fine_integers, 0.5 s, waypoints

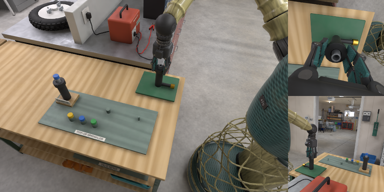R 621 -203 144, 0 0 -100, -94 33 0, 49. Camera 631 469 734, 7 -63 -78, -99 -13 2
62127,-20340,14436,-18106,25634,32,4944

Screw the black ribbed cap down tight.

62162,-20280,14257,-17760,25785,-42,4005
